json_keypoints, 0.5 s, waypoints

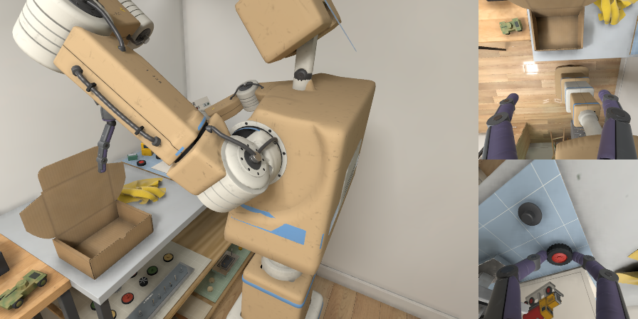R 521 -276 25, 30 -17 -94, 50 87 0, 37, tips 0 -25 146, 0 29 146. L 365 188 377, 0 0 -100, 0 -100 0, 126, tips 0 75 146, 0 -74 147. Base. Camera -159 603 690, 42 -78 -46, -87 -48 3
{"right": {"points": [485.5, -255.8, 138.0, 506.8, -300.9, 25.2, 535.4, -251.2, 25.3], "thumb": [0.0, -25.2, 145.8], "index": [0.0, 28.7, 146.3]}, "left": {"points": [364.8, 188.4, 496.9, 364.6, 115.3, 376.9, 364.6, 261.4, 376.9], "thumb": [0.0, 74.6, 146.0], "index": [0.0, -74.0, 146.6]}, "base": [0.0, 0.0, 0.000]}

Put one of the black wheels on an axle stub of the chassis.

{"right": {"points": [482.4, -255.7, 166.9, 508.0, -294.6, 54.3, 530.9, -258.1, 55.1], "thumb": [0.0, -18.3, 143.8], "index": [0.0, 16.5, 143.4]}, "left": {"points": [364.8, 188.2, 496.9, 364.6, 115.1, 376.9, 364.6, 261.2, 376.9]}}
